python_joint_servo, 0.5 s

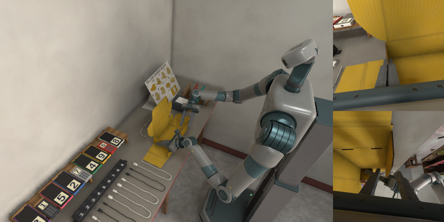R joints 28 34 -35 90 98 -72 122, 558 -95 78, -6 87 -49, -98 5 20, 50. L joints 9 8 -29 103 -19 -55 34, 673 102 27, 86 -5 -51, -5 -100 0, 2. Torso joints 844. Base. Camera 253 928 1096, 31 -70 -64, -91 -42 2
right.servo_j([0.480, 0.586, -0.605, 1.577, 1.714, -1.254, 2.121])
right.gripper.move(0.050)
left.servo_j([0.152, 0.140, -0.511, 1.806, -0.329, -0.954, 0.598])
left.gripper.move(0.002)
torso.move(0.844)
base.move(0.000, 0.000, 0.000)

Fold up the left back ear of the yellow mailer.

right.servo_j([0.547, 0.660, -0.643, 1.701, 1.636, -1.346, 2.008])
left.servo_j([0.145, 0.138, -0.511, 1.799, -0.341, -0.939, 0.604])
left.gripper.move(0.000)
